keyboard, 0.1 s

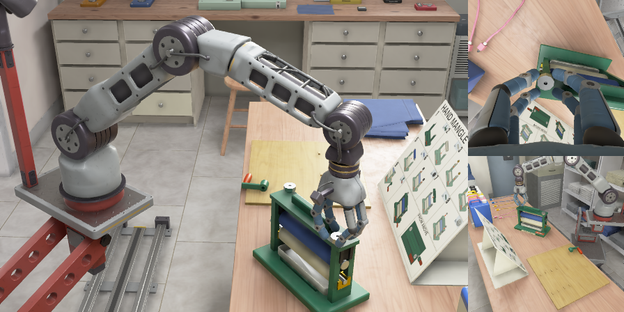R 209 741 1030, 0 100 0, -70 -1 71, 20, tips 19 -18 147, 18 18 147, -18 18 147, -18 -18 147. Base. Camera 947, -1 47 88, 100 1 0

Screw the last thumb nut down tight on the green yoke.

-
